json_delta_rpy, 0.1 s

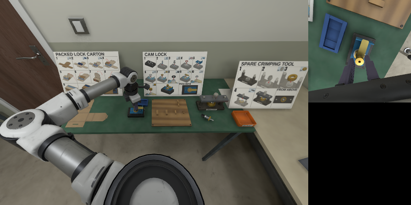R 684 115 80, -1 0 -100, -86 -51 1, 25. Base. Head 0 50. Camera 247 0 632, 64 0 -77, 0 -100 0

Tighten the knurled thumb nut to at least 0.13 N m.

{"arm": {"position": {"x": -0.1, "y": 0.3, "z": -0.1}, "rotation": {"roll": 0.0, "pitch": 0.0, "yaw": 11.9}}}
